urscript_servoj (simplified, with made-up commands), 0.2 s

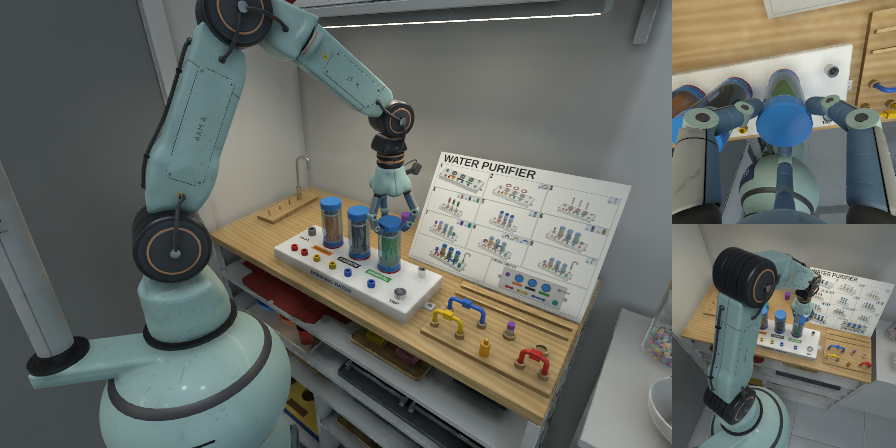R joints 69 20 109 8 49 103, 159 -429 159, 0 0 -100, -100 -4 0, 51, tips 0 -34 146, 30 16 146, -27 17 146. Torso joints 292. Base. Camera -599 -226 591, 87 -9 -48, -13 -99 -5
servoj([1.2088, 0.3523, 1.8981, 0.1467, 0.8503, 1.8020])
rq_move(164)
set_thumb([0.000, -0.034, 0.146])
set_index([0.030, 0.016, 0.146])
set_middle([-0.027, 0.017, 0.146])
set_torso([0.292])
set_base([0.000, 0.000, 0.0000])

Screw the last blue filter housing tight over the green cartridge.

servoj([1.2095, 0.3525, 1.8946, 0.1501, 0.8521, 1.9773])
rq_move(190)
set_thumb([0.000, -0.014, 0.139])
set_index([0.003, 0.002, 0.134])
set_middle([-0.003, 0.002, 0.134])
set_base([0.000, 0.000, 0.0001])
